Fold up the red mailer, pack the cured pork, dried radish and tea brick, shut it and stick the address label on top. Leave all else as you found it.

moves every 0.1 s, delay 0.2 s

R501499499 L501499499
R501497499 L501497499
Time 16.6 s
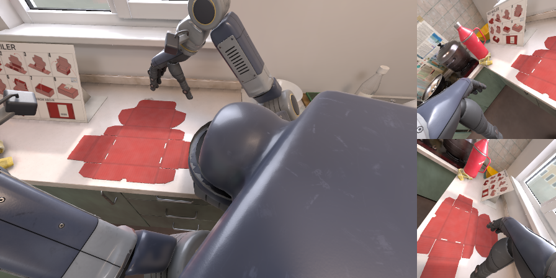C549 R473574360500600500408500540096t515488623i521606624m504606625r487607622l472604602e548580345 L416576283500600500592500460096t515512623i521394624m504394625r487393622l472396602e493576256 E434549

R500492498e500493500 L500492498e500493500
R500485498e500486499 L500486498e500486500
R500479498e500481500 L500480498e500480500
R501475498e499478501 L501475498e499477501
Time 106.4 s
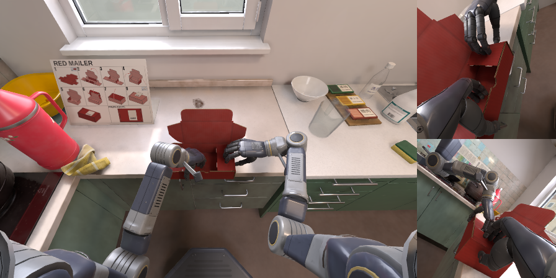C552 R523652340451587502413451504029t516528623i521570624m504573624r488575622l473577609e552630270 L485662335489599494435488425061t518493624i519415624m504418625r488421621l473420609e450634252 E500552

R494505500499500481500t500503500i500497500m500498500r500496500l500497500
R497504500500500481500t501508499i500495499r500494500l500494500 Lt497497500
R499505500500500482500
R499506500499500483500t501507499i500496499m500497499r500496500l500495500 Lt497498500
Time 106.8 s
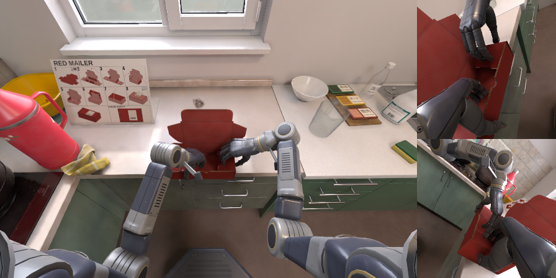C552 R522654340478598501403478504036t515521624i521571626m504573625r488572622l473574609e551629271 L486662335489599494435488425062t518493624i520415624m504417625r488421621l473420609e450634252 E500552

R499506500499500484500r500499500
R500505500499500488500t500505499i500497500r500499500
R500504500499500491500r500499500 Lt498497500
R501503500500500492500t500504499i500498500m500499500r500498500l500499500 Lt498496500
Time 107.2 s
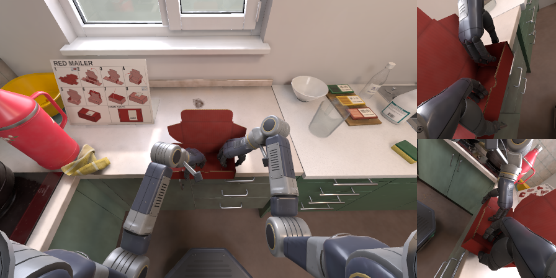C552 R522656340503600500400503504027t515527624i521568624m504570624r488568621l472568609e550629272 L486662335489599494435488425062t517493624i520415624m504417625r488421621l473420609e450634252 E500552

R502502499500500493500t500504499i500497499 Lm500501500
R503502499500500495500t500505499m500498500r500498499l500499500
R503501500499500497500i500497500r500498499l500499500
R502501500499500498500i500497500
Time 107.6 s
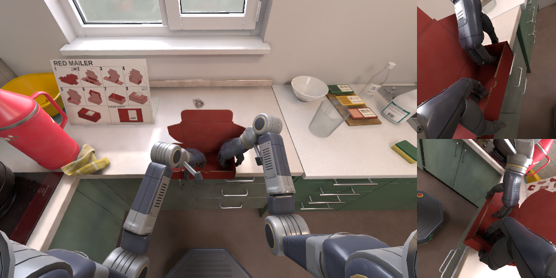C552 R523657340514599500401514504023t515530623i521566624m504569624r488566622l472567610e550628273 L486662335489599494435488425062t518493624i520415624m504417625r488421621l473420609e450634252 E500552

Ri500496500m500499500l500499500 Lt497497500m500499500
R502501499500500499500t499503500i500495499m500498500l500499500
Rl500499500
Rl500498500
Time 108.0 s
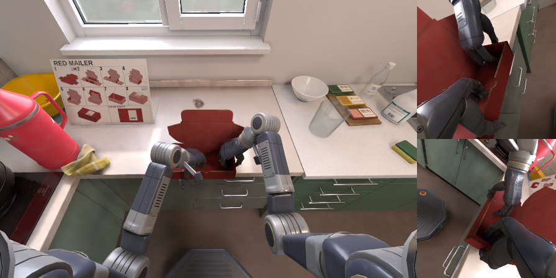C552 R524657340516599499401516504020t515532623i521566625m504568625r488566621l472566610e550628274 L486662335489599494435488425062t518493624i520415624m504417625r488421621l473420609e450634252 E500552

Ri499495499 Lt498498500i501501501
Rt500505499i499493499m500497499r500498500
Rt500506498m500496499
Rt500507498i500492498m500495499r500497499l500499500 Lt497497500i501502501
Rt500509498i500491498r501496499
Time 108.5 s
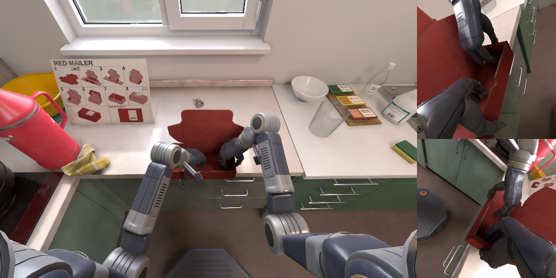C552 R524657340517599499402517504019t515532623i521565625m504567625r487566621l472564609e550628274 L486662335489599494435488425062t518493624i519415625m504417625r488421621l473420609e450634252 E500552

Lt498496500
Rt501511497i500491497m501495498
R502501500t501512496i500490497
R502500500t501514496i500489497m500493498r500497499l500499500
R502498499t501515495i499488497m500493498 Lt497497500
Rt501516495
Rt501517494i499486495m500492497l500499500
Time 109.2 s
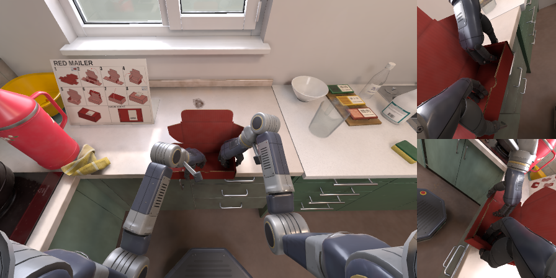C552 R524657340517599499401517504017t515533624i521564625m504566625r488564621l472563609e550628274 L486662335489599494435488425062t518493624i519415625m504417625r488421621l473420609e450634252 E500552

Rt501519493i500485495m500491497
Lt498496500m500501500
Rt502521492i499485495m501491497r500497499
hold
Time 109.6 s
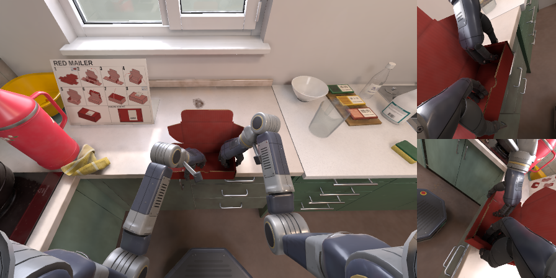C552 R524657340517599499401517503016t515533623i521564625m504566625r488564621l472562609e550628274 L486662335489599494435488425062t518493624i519415625m504417625r488421621l473420609e450634252 E500552

Rt502523491i499484494m501490496l500499500
hold
Rt503524490i500483494r500497499 Lt497497500m500499500
R499497500
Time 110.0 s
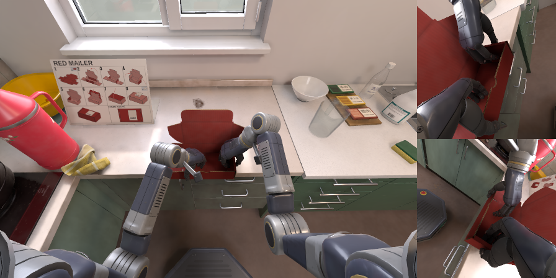C552 R524657340517599499402517504012t515535623i520562625m504563624r488563620l472561609e550628273 L486662335489599494435488425061t518493624i519415625m504418625r488421621l473420609e450634252 E500552

R498495500t503523490i499486495m500494498r500499500l500499500
R498494500t503524489i499486494m500494498 Lt498496500
Rt503525489i499484494m500493498l500498500 Lt498494500i502502500m500501500
Rt504526487i500483493m500492497r500499500 Lt498493500
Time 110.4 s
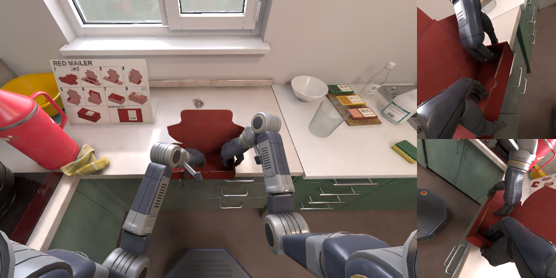C552 R525656340517598499402517504005t515539622i520558624m505559623r488561620l472560609e550628274 L486662335489599494435488425062t517494624i519416625m504417625r488421621l473420609e450634252 E500552

Rt504528487i499482493m500491497l501498500
Rt504529485i499481492l501498500 Lt498495500
Rt504531484i499480491m500491496r500499500
Rt504533483i498479491m500490496r500498500l500497499 Lt498496500i501502501
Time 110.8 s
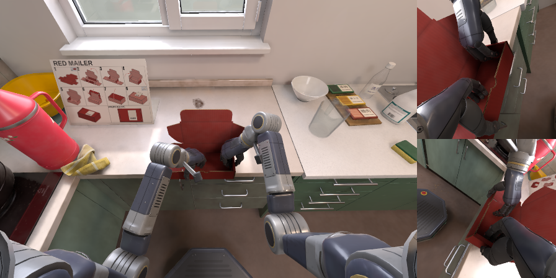C552 R524656340517599499402517504004t515539623i521557625m504558624r488560620l472558610e550628274 L486662335489599494435488425061t517493624i519415624m504418625r488421621l473420609e450634252 E500552

Li501501501m500499500
Rt503535481r500498500 Lt498497500
Rt504537479i493480490m501491495r500498500
R499500499
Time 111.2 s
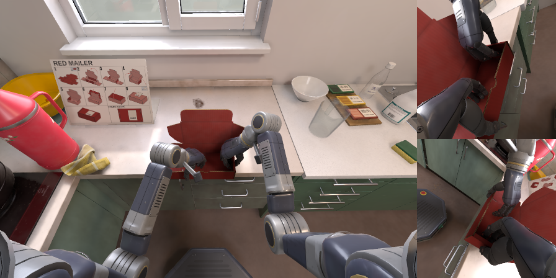C552 R524656340517599499402517504004t516537624i527555625m504557624r488559620l472556609e550628274 L486662335489599494435488425062t517493624i520416624m504417625r488421621l473420609e450634252 E500552

R499503500t504538478i494479489m501490495r500497499l501498500
R499505500
R499507500
R499509500 L498511496
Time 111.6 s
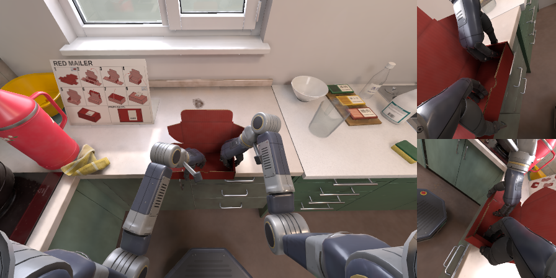C552 R524657340517599499401517504003t516538623i523555625m504557623r488558620l472556609e550628274 L485662335489599494435488425062t517493624i519415625m504417625r488421621l473420609e450634252 E500552

R500511500
R500512500t505539477i497481491m500492497 Lt498498500
hold
hold
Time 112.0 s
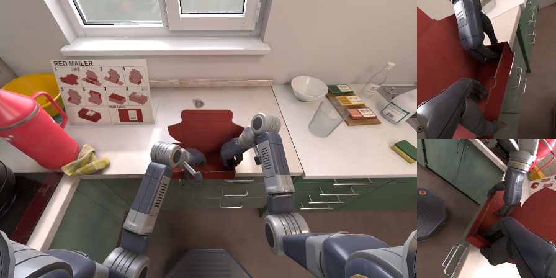C552 R524657341516599500401516504003t516537623i522555624m504556623r488557620l473555609e550628274 L485662336489599494435488425062t517493624i519415625m504417625r488421621l473420609e450634253 E500552

Rt506537479i499481491
R500511501499500501500t504531485i500485494m501495498r500499500
R500510500499500502500t503523491i499490496m501496499l500499500
R500509500499501502500t500509497i498496498m500499499r501500500
R500508500499501502500t499500500i499500500m499500500r500501500l500501500
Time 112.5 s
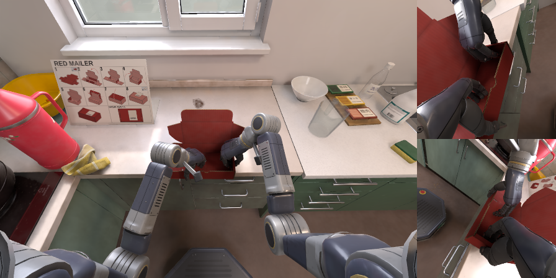C552 R524657341515599500401515503004t516537623i522555624m504556623r487557620l473555609e550628274 L486662336489599494435488425062t517493624i519415625m504417625r488421621l473420609e450634253 E500552

R501507500499500503500t499499499i499502500m499502500r500502500l499502500
R501504500499500503500t500501499l500502500 Lt498497500
R501501499500500503500t500500499i500502500m500503500r500502500l500503500
R501499499500500503500t500496500i500505500m500505500r500505500l500506500
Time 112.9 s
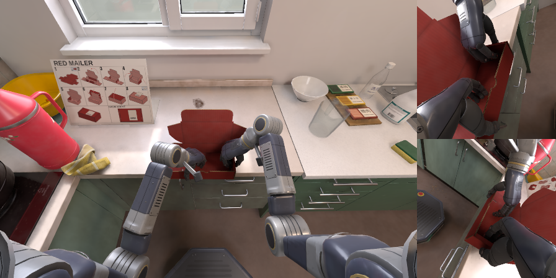C552 R524658340511599500401511503008t515534624i521557624m503558623r488559620l472557609e551629273 L486662335489599494435488425062t517494624i519416625m504417625r488421621l473420609e450634252 E500552

R501498499500500503500t500492500i500508500m500508501r500507501l500510500
R500497499500500502500t500494501i500506501m501505502r500505501
R500488499500500502500t500495501i500506501m501505502r500505501l500508500
R501477500i500504501
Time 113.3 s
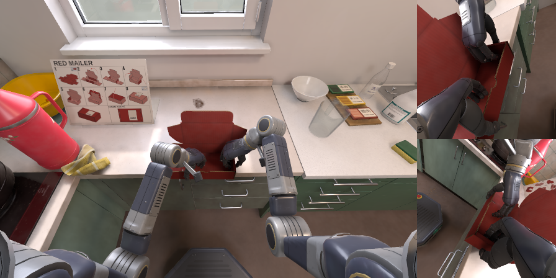C552 R524658340507600500400507503020t515528623i521563624m503564624r488565621l472565610e551629272 L486662335489599494435488425062t517494624i519416625m504417625r488421621l473420609e450634252 E500552

R509472499i500503500
R517473498m500501500r500501500
R514489499m500501500r500501500
R505507500
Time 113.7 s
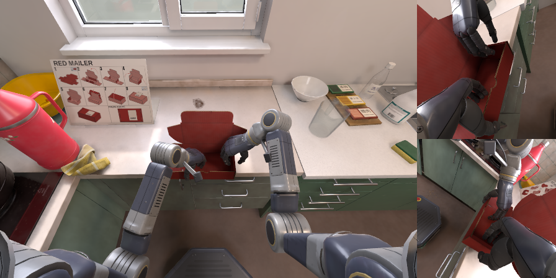C552 R527648340505600500400505503028t515525624i521568625m504568625r488568621l472571610e552627275 L486662335489599494435488425062t517494624i519416625m504417625r488421621l473420609e450634252 E500552

R500516499
R500520499 Lt498496500
R502520499
Ri500505503m500504502 Lt498498500
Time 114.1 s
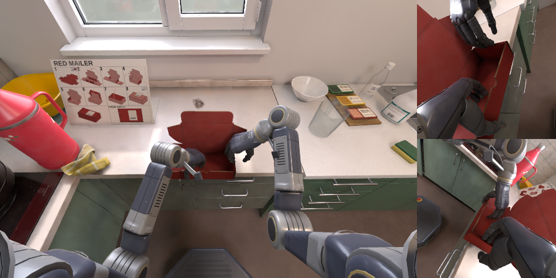C552 R529648341504600501400504503026t515525624i521566624m504566624r488569621l472571610e552628276 L486662336489599494435488425062t517493624i519415625m504417625r488421621l473420609e450634253 E500552

R504510499i500506503m500506502
R504501499i500507504m500506503
R502492500i501507503m500505502
R500485500
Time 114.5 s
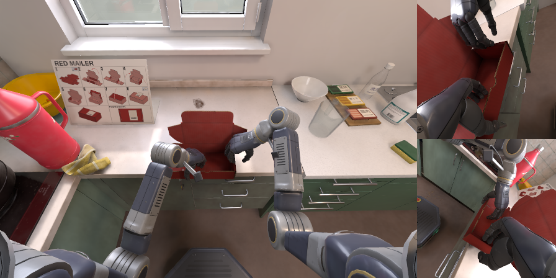C552 R529647340504600500400504503027t515525624i521566625m504568625r488569621l472571610e552628276 L486662336489599494435488425062t517492624i519415625m504417625r488421621l473420609e450634253 E500552

R499487499i500499499m500499499
Ri500497498m500498499 Lt498495500
R500499500m500498499 Lm500501500
hold
